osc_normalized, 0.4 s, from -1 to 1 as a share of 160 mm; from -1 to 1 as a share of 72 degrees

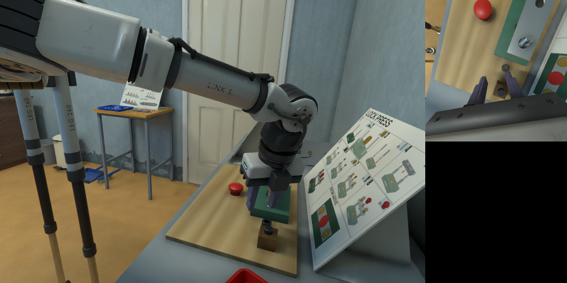R 790 173 85, -18 20 -96, 74 67 0, 40. Base. Camera 901 -260 352, -46 84 -29, 87 49 4

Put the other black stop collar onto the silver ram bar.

[0.062, 0.125, -0.134, -0.053, -0.023, -0.392, 0.28, 0.000, 0.000, 0.000]
